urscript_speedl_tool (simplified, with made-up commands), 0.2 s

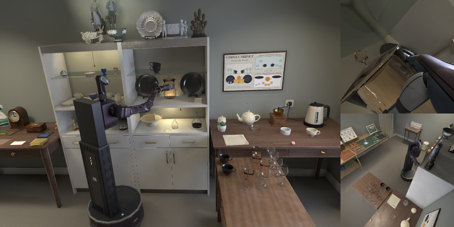R -47 570 2409, 28 -1 96, 96 -10 -28, 81, tips 13 -11 102, 18 98 99, 3 95 103, -11 95 100, -25 95 80. Base. Camera 1790, -2 35 94, 100 6 0

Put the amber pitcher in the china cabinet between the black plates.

speedl(in_tool([0.021, 0.001, -0.001, 0.00, 0.00, 0.00]), a=5)
rq_move(3)
set_thumb([0.000, 0.000, 0.000])
set_index([0.000, 0.000, 0.000])
set_middle([0.000, 0.000, 0.000])
set_ring([0.000, 0.000, 0.000])
set_little([0.000, 0.000, 0.000])
set_base([0.000, 0.000, 0.00])
